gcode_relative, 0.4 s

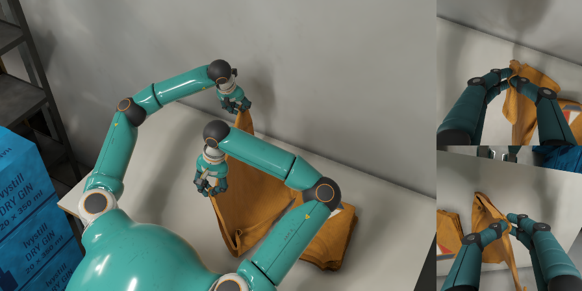R 335 37 242, -4 15 -99, -23 96 16, 0, tips 0 -10 145, 12 3 147, -12 1 146. L 673 172 245, 41 2 -91, 30 -95 12, 0, tips 0 9 145, 12 -3 146, -12 -4 146. Camera -362 -589 1327, 55 46 -70, 60 -80 -5

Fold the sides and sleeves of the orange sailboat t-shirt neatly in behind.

T1 G91 G1 X4.0 Y-20.0 Z30.7 A0.8 B0.3 C-2.0 S0.0
T2 G91 G1 X8.5 Y-30.9 Z32.7 A-1.0 B-2.2 C-2.5 S0.0
